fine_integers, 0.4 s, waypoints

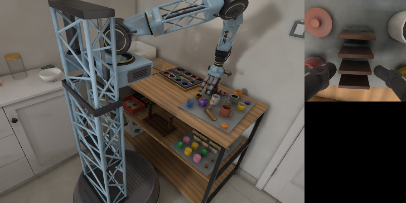R 752 -164 848, 0 1 -100, -100 -7 0, 65, tips 0 -45 176, 30 124 157, 0 43 178, -30 124 157. Base. Camera -413 -721 1499, 59 59 -55, 73 -68 5
75243,-16427,84821,-22920,21393,32,6456,0,-4503,17575,3034,12431,15683,0,4283,17795,-3034,12431,15683,0,0,0

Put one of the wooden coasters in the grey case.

75239,-16427,84830,-22922,21393,30,5171,0,-3967,17585,3034,12440,15672,0,3625,17806,-3034,12440,15673,3,0,-1
